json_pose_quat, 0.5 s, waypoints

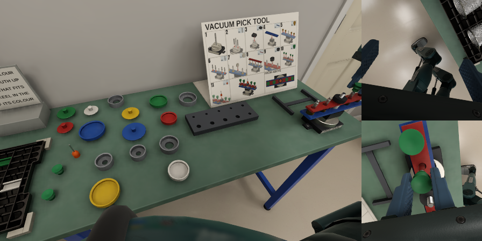R 374 -691 142, -1 0 -100, -100 0 1, 24. L 252 479 217, 1 1 -100, 70 -71 0, 110. Base. Head -18 45. Camera 106 -25 456, 67 -22 -71, -31 -95 0
{"right": {"position": [0.374, -0.691, 0.142], "rotation": [0.003, 0.708, -0.706, -0.005], "gripper": 0.024}, "left": {"position": [0.252, 0.479, 0.217], "rotation": [0.001, -0.925, -0.379, -0.005], "gripper": 0.110}, "base": [0.000, 0.000, 0.000], "head": [-0.315, 0.787]}

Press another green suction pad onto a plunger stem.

{"right": {"position": [0.375, -0.691, 0.132], "gripper": 0.000}, "head": [-0.313, 0.787]}
